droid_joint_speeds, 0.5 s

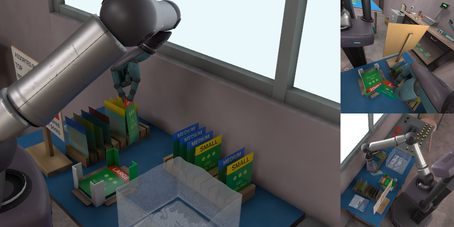R joints 13 52 62 79 -15 90 -87, 433 208 221, -9 -28 -96, -76 64 -12, 0, tips 15 39 124, 16 53 125, 6 44 65, -10 42 57, -22 41 52. Torso joints 684. Base. Camera 51 -711 707, 43 77 -48, 87 -49 1

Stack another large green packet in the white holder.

[0.09, -0.21, -0.09, 0.21, 0.12, -0.33, 0.58, 1.00, 0.000, 0.000, 0.000, 0.000, 0.000, 0.000, 0.000, 0.000, 0.000, 0.000, 0.000, 0.000, 0.000, 0.000, 0.000, -0.002, 0.000, 0.000, 0.000]
